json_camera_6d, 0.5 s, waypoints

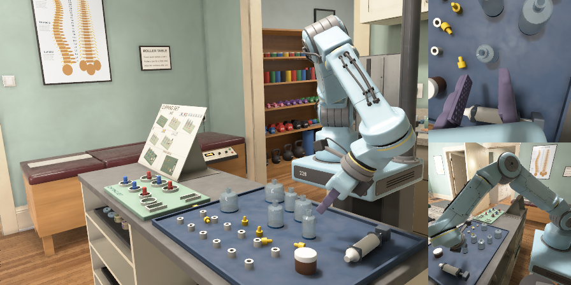R 252 129 756, -42 77 48, 58 -18 80, 38. Base. Camera 373, -6 -98 -18
{"arm": {"position": [0.252, 0.129, 0.756], "rotation": [-0.702, -0.612, 0.366, 0.575, -0.183, 0.797], "gripper": 0.038}, "base": [0.000, 0.000, 0.000]}

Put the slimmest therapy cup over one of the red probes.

{"arm": {"position": [0.224, 0.179, 0.783], "rotation": [-0.702, -0.611, 0.366, 0.575, -0.183, 0.798], "gripper": 0.038}, "base": [0.000, 0.000, 0.000]}
